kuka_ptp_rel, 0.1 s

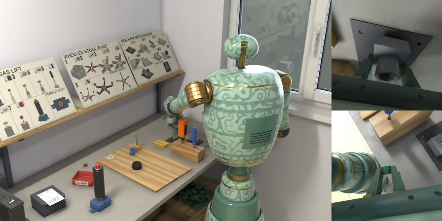R joints 5 16 -38 127 79 -117 -8, 249 -15 109, -10 52 -85, 98 17 0, 20. L joints 58 3 -49 33 94 -113 -98, 505 119 35, -35 -17 -92, 43 -90 1, 56. Torso joints 368. Base. Camera -1556 1063 1164, 85 -35 -39, -38 -93 0

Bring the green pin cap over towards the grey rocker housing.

R: PTP_REL {A1 0.15, A2 -0.01, A3 -0.15, A4 0.25, A5 0.13, A6 -0.29, A7 0.46}
R: GRIP(9.6)
L: PTP_REL {A1 3.20, A2 -3.53, A3 -0.13, A4 -9.25, A5 -1.31, A6 3.06, A7 -6.42}
L: GRIP(40.1)
SET_torso({t1 -1.2})
